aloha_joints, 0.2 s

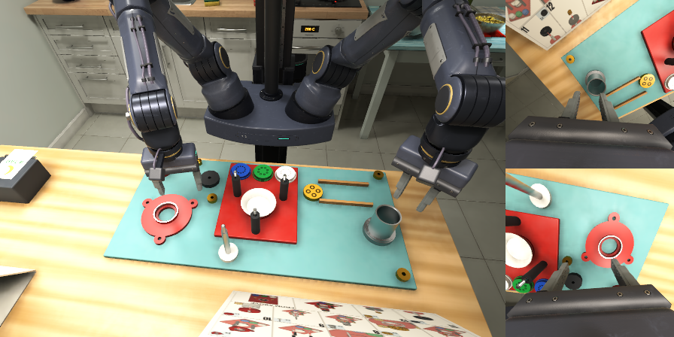R joints -1 34 10 88 -28 65 9, 509 -182 970, 0 0 -100, 25 -97 0, 80. L joints 11 32 11 68 -27 80 -35, 547 317 1043, 0 0 -100, -61 -79 0, 36. Torso joints 513. Base. Camera 912 59 1495, -67 -10 -73, -12 99 -3
[0.196, 0.564, 0.200, 1.195, -0.468, 1.399, -0.606, 0.32, -0.019, 0.592, 0.172, 1.543, -0.489, 1.126, 0.154, 0.73, 0.513, 0.000, 0.000, 0.000]

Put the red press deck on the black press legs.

[0.196, 0.564, 0.200, 1.195, -0.468, 1.399, -0.606, 0.32, 0.068, 0.642, 0.150, 1.508, -0.502, 1.068, 0.056, 0.73, 0.513, 0.000, 0.000, 0.000]
